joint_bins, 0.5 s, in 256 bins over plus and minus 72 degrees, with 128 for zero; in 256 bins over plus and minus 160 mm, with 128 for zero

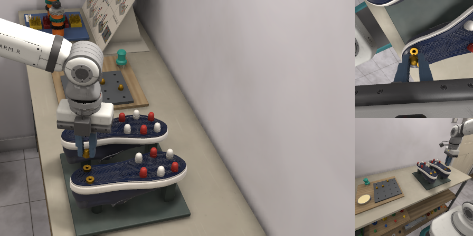R joints 15 -8 115 0 73 -85, 395 -89 971, 0 0 -100, 94 -34 0, 15. Torso joints 294. Base. Camera 281 -868 1663, 30 74 -60, 95 -31 10

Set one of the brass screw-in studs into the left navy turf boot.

128 128 129 128 127 128 0 128 128 128 128
